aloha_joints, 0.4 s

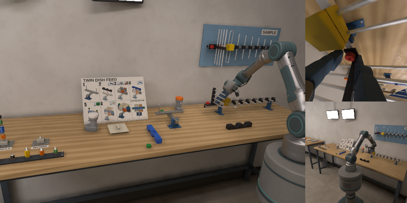R joints 32 35 96 49 44 -101, 639 -227 101, 48 31 -82, -56 83 -1, 36. Torso joints 164. Base. Camera -177 1232 631, 68 -66 -33, -68 -73 5
[0.558, 0.608, 1.675, 0.851, 0.766, -1.755, 0.40, 0.164, 0.000, 0.000, 0.000]

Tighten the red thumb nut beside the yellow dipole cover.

[0.572, 0.924, 1.066, 0.524, 1.489, -2.219, 0.40, 0.164, 0.000, 0.000, 0.000]
